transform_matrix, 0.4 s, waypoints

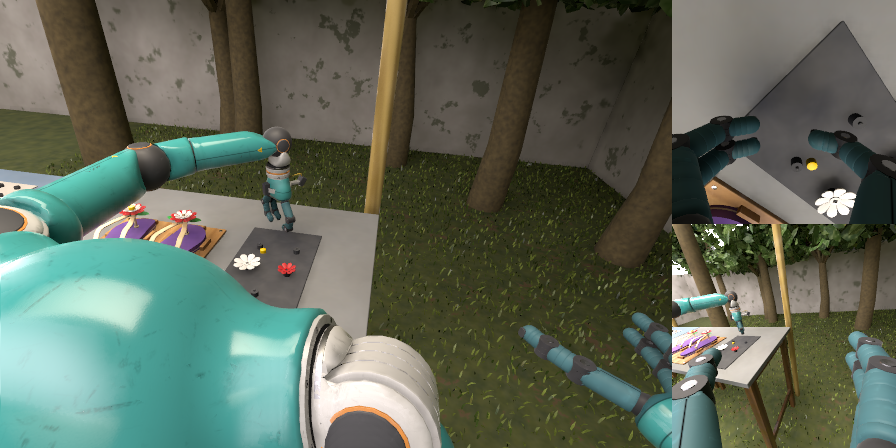R 232 -452 256, 87 48 -7, 48 -88 -8, 126, tips 0 -75 146, 12 74 147, -12 74 147. L 651 128 37, 0 0 -100, -61 -79 0, 44, tips 0 31 130, 12 -30 131, -12 -30 131. Base. Camera -135 -252 551, 83 23 -50, 30 -95 6
right matrix: 0.102 0.476 0.874 0.232 -0.041 -0.875 0.482 -0.452 0.994 -0.084 -0.070 0.256; gripper: 0.126; thumb: 0.000 -0.075 0.146; index: 0.012 0.074 0.147; middle: -0.012 0.074 0.147
left matrix: 0.791 -0.612 0.004 0.651 -0.612 -0.791 -0.002 0.128 0.004 -0.001 -1.000 0.037; gripper: 0.044; thumb: 0.000 0.031 0.130; index: 0.012 -0.030 0.131; middle: -0.012 -0.030 0.131
base: 0.000 0.000 0.000

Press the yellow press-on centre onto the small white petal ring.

right matrix: 0.102 0.476 0.873 0.232 -0.041 -0.875 0.482 -0.452 0.994 -0.085 -0.070 0.256
left matrix: 0.677 -0.734 0.061 0.641 -0.734 -0.678 -0.015 0.129 0.052 -0.035 -0.998 0.046; gripper: 0.036; thumb: 0.000 0.028 0.130; index: 0.012 -0.027 0.131; middle: -0.012 -0.027 0.131
